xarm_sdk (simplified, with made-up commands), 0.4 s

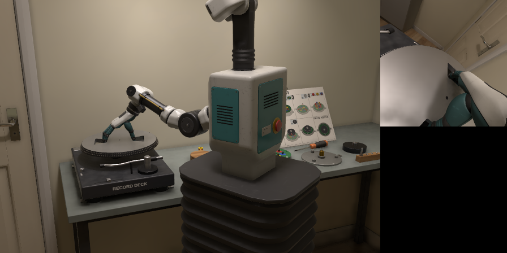R 668 -91 141, 2 -2 -100, 61 79 -1, 96, tips 17 -5 124, 20 115 117, 4 113 121, -12 113 118, -28 108 100. Base. Camera -631 1002 716, 61 -73 -29, -77 -64 -1
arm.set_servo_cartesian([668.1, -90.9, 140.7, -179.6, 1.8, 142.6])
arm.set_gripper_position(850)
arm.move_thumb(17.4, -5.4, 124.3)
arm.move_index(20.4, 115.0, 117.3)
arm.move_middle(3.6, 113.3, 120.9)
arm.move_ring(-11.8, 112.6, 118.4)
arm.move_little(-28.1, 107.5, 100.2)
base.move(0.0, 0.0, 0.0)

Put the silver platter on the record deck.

arm.set_servo_cartesian([676.4, -75.0, 143.5, -180.6, 2.3, 142.1])
arm.set_gripper_position(791)
arm.move_thumb(17.4, 43.5, 121.3)
arm.move_index(20.6, 93.6, 123.4)
arm.move_middle(3.8, 98.1, 122.9)
arm.move_ring(-11.9, 105.4, 120.6)
arm.move_little(-28.3, 108.7, 99.0)
